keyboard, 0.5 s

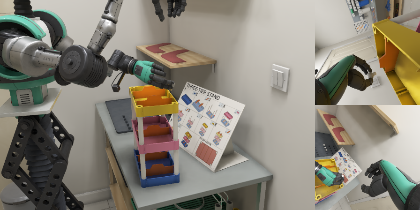R 25 59 955, 11 99 12, 65 -16 74, 29, tips 15 25 124, 21 69 125, 4 69 125, -12 70 122, -28 72 109. L 30 308 1063, 92 36 17, -20 6 98, 16, tips 15 -30 124, 24 -61 126, 7 -61 126, -10 -42 58, -22 -41 52. Base. Camera 694, -1 34 94, 100 4 0

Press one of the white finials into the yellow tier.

L> d8 f15 s44 i5 e1 l8 x15
